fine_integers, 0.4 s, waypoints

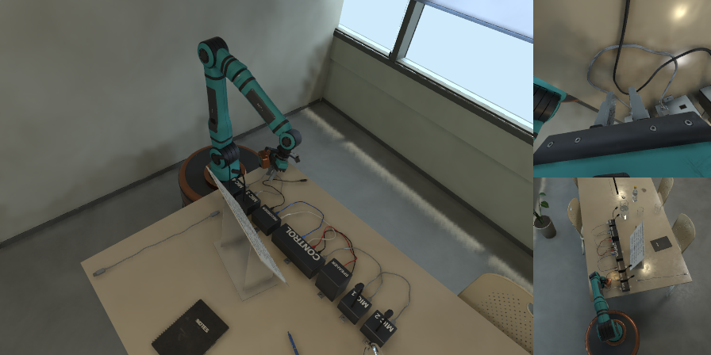R 401 229 795, 10 -36 -93, 97 26 0, 24. Base. Camera 1540 55 1929, -70 10 -71, 7 100 7
40088,22874,79478,17148,22358,-3272,2404,0,0,0

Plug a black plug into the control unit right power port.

39848,26398,82527,12293,24835,-2511,2405,-5,1,1
